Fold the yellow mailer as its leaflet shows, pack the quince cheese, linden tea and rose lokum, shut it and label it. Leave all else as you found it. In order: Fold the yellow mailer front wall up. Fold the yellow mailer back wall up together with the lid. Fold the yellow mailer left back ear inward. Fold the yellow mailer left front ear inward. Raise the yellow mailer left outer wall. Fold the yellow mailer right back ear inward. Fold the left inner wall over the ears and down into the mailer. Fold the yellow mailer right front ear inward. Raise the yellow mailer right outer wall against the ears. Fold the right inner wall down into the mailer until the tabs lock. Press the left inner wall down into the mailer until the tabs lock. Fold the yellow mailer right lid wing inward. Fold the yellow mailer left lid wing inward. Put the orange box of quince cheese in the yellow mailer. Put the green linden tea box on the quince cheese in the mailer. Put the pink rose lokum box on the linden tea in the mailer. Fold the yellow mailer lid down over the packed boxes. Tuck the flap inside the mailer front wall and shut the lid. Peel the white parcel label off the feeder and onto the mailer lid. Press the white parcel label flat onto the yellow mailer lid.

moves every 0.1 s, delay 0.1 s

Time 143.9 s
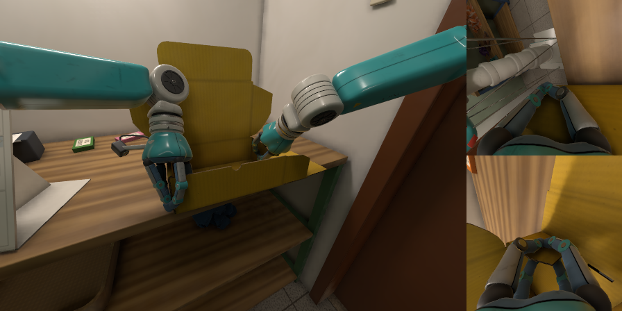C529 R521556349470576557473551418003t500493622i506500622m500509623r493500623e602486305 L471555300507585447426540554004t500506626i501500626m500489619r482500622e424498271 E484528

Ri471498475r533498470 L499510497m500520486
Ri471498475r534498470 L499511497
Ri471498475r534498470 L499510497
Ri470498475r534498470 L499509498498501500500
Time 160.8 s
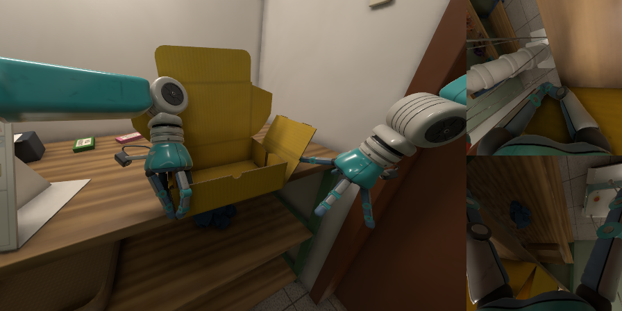C529 R554567318459589520439490421126t500396601i603500601m500603601r396500600e628473287 L471561300508586450426539555020t500506626i501500626m500473620r482500625e424501271 E484528

hold
hold
R501494502498500500500t500503503i496500504m500496504r501500500
R501489503497499500500t500513510i487500510m500488510r512500509
R501486504497499500500t500512509i487500510r512500510
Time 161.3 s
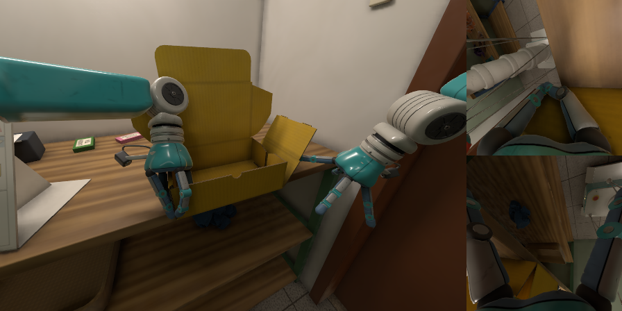C529 R554565318459589518439488421126t500401606i599500606m500599605r399500604e628471287 L471561300508586450426539555017t500506626i501500626m500476618r482500625e424501271 E484528

R502486504497499500500t500506503i487500509m500491506r511500508
R502487503497499499500i488500508m500490506r513500508
R501486503497499499500t500496494i488500508m500489507r512500508
R501486504497499500500t500505502i488500508m500488508r512500508
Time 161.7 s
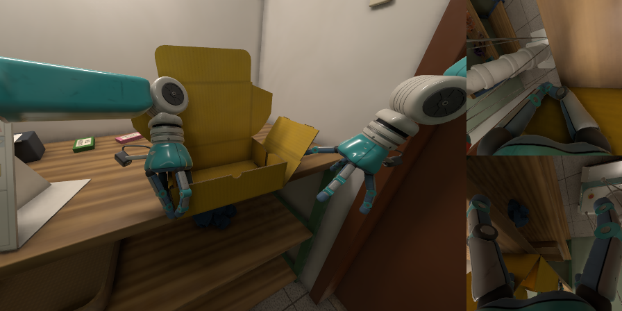C529 R555560319459590514440485421126t500408610i585500615m500588613r414500614e628467286 L471561300508586449426539555017t500506626i501500626m500476618r482500625e424501271 E484528

R501486504497499500500t500512509i489500507m500488508r510500507
R501486504497500500500i489500504m500489506r510500505
R501486504497500500500t500510507i488500502m500488504r511500503
R502487504497499500500t500511506i489500501m500488502r511500501e500492498
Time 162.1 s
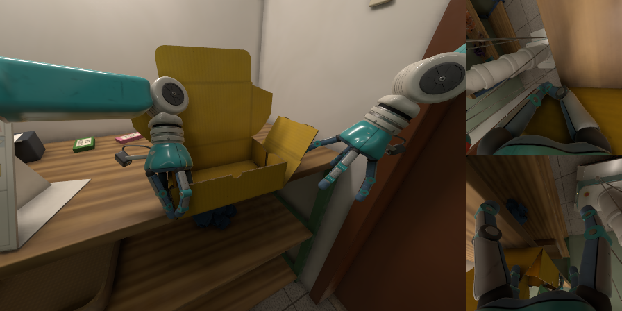C529 R556553320459591509440481422126t500419618i570500623m500573622r429500623e629463285 L471561300508586449426539555017t500506626i501500626m500476618r482500625e424501271 E484528

R501487503497499500500t500511505i487500500m500489501r512500500
R497488501497498500500t500510503i490500500m500488500r511500499
R493489499496497500500t500509501i495500500m500494500r504500499
R490490498496497500500t500510500i497500500m500495500r503500500
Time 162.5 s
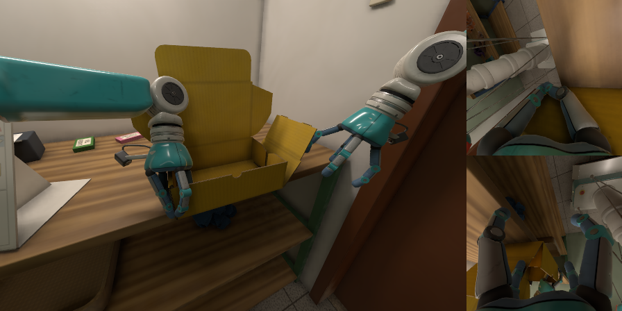C529 R555548320459591503442477422114t500432623i558500623m500559623r444500623e628461285 L471560300508586449426539555017t500506626i501500626m500476618r482500625e424501271 E484528

R490490500497496500500t500511500i498500500m500496500
R490490509500489498500t500506501i495500501r504500501
R490490519505481496500t500508501i483500500m500482500r516500499
R489490527509475495500t500516501i471500498m500470498r528500497
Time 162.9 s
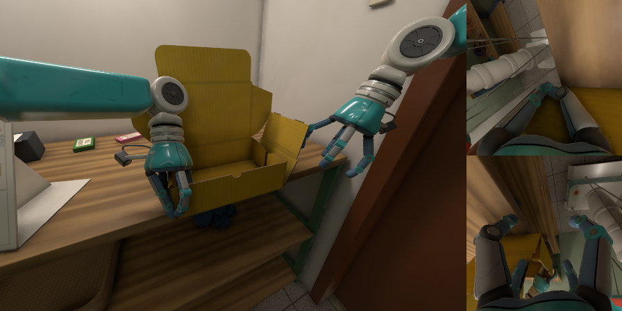C529 R551544322461592498452478415101t500441624i555500623m500556623r447500624e626461287 L471560300508586450426539555017t500506626i501500626m500476618r482500625e424501271 E484528

R488490532510474493500t500518500i472500497m500471497r526500497
R483490535507482492500t500497499i512500500m500511500r484500500
R478490537504492491500m500522501r471500501e463497527
R475490535502499491500t500489499r465500499
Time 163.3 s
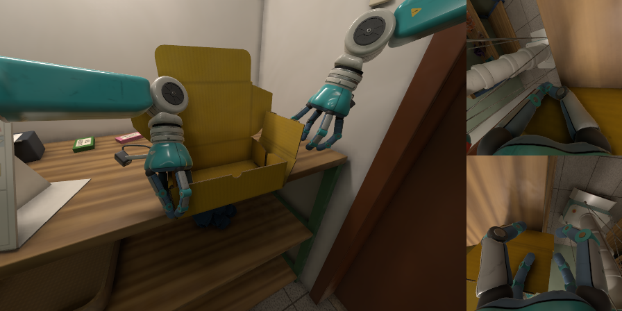C529 R544539338473596498479493402083t500449624i545500624m500545624r455500624e612461299 L471560300508586449426539555017t500506626i501500626m500476618r482500625e424501271 E484528

R474490530501503493500r475500496
R474492517501507499500r484500495
R474494503501510504500r491500497
R475496497502511507500r496500498
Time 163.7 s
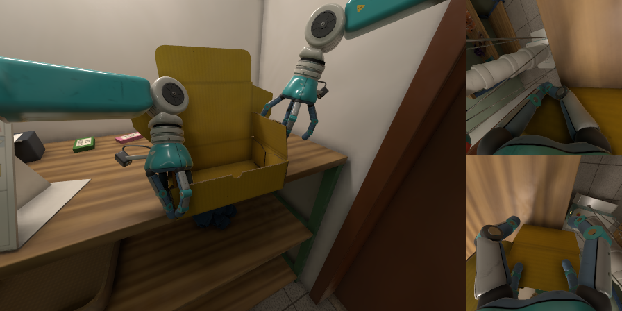C529 R534536346478597501472495404097t500445623i555500623m500555623r434500621e602460305 L471561300508586449426539555017t500506626i501500626m500476618r482500625e424501271 E484528

R475499496504509507500r499500500
R477506497507506505500r501500500
R480511498509503505500r509500502
R485516498509502505500m500503500r511500503
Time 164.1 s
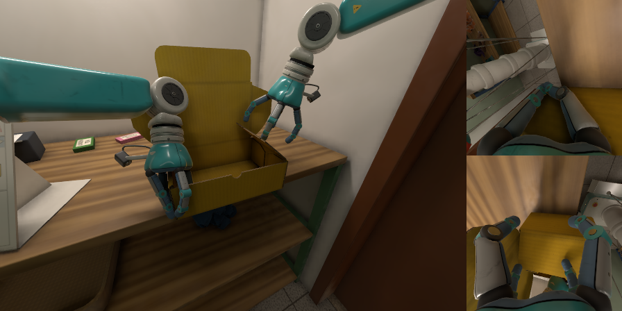C529 R523538345469594514462501408096t500445623i555500623m500554623r435500621e599460306 L471561300508586449426539555017t500506626i501500626m500476618r482500625e424501271 E484528

R491517499508501504500r509500502
R496512500505501502500m500503500
hold
R500501501501500500500
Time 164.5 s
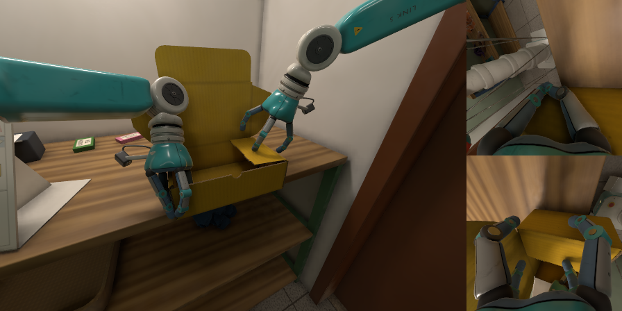C529 R520542344465591522460506408097t500445623i555500623m500555623r443500623e599462307 L471561300508586450426539555017t500506626i501500626m500476618r482500625e424501271 E484528

Rm500502500r501500500
hold
R500501501t500503500i496500500m500497500r505500500
R500503501501500500500t500504500m500496500r505500500
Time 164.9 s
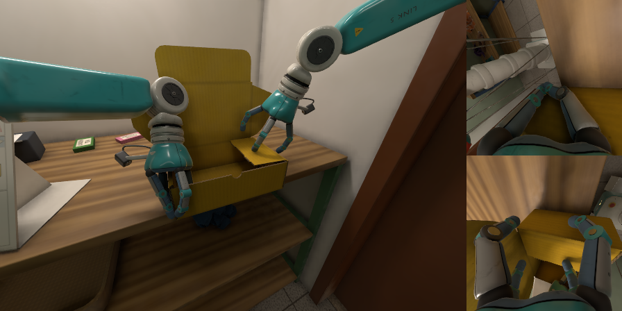C529 R520542344465591522461507408097t500445623i555500623m500555623r445500623e599462307 L471561300508586449426539555017t500506626i501500626m500476618r482500625e424501271 E484528

R499506501502500501500t500504500i496500500m500495500r505500500
R499509504504501501500t500503500i496500500m500495500r505500500
R498510505506501502500i495500500m500495500r505500500e499504501
R497511505507501503500t500502500m500494500r505500500e499504501
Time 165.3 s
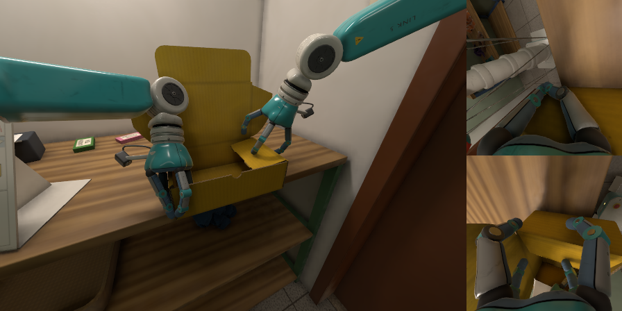C529 R519545345463589527460511409090t500449623i550500623m500552623r451500623e599464307 L471560300508586450426539555017t500506626i501500626m500476618r482500625e424501271 E484528

R497511504507501503500t500502500i495500500m500494500r505500500
R499512503505501502500t500503500i495500500m500494500r505500500
R501512503504501501500t500503500i495500500m500494501r505500500
R502512503504501500500t500503500i495500500m500494501r505500500
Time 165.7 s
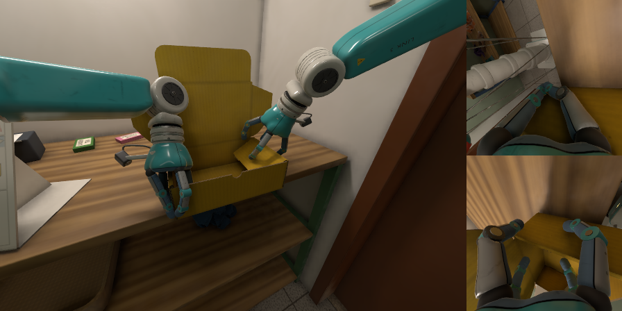C529 R519549346460585534458516410084t500452623i545500623m500549622r455500623e599466307 L471560300508586450426539555017t500506626i501500626m500476618r482500625e424501271 E484528

R501511503t500503500i495500500m500494501r505500500
R501509503t500504500i495500500m500495500r505500500
R502507504501501499500t500505500i495500500m500495500r505500500
R502507504501501498500t500505500i495500500m500495500r505500500
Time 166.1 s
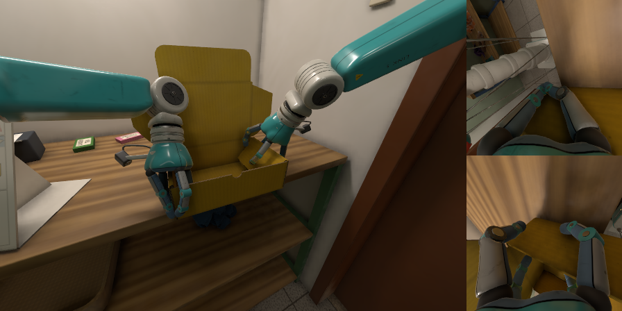C529 R519553346460584536458519411076t500455623i540500623m500545623r461500623e599470308 L471560300508586449426539555017t500506626i501500626m500476618r482500625e424501271 E484528

R502506504501500498500t500505500i495500500m500495500r505500500
R501505503502500497500t500505500i495500500m500499500r505500500
R501504502502501497500t500505500i494500500r505500500
R501503502501501497500t500505500i494500500r505500500
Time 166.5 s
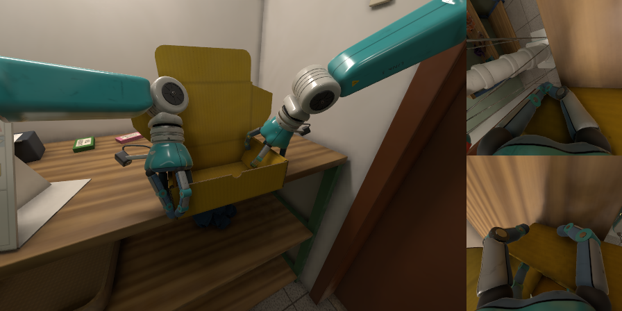C529 R519556347463585539458522412069t500462623i535500623m500543623r466500623e598472308 L471560300508586449426539555017t500506626i501500626m500476618r482500625e424501271 E484528

R502503502501501496500t500505500i494500500r505500500
R501503502501501496500t500505500i494500500r505500500
R501503502501501496500t500506500i494500500r499500500
R501503502502501496500t500505500i494500500r499500500
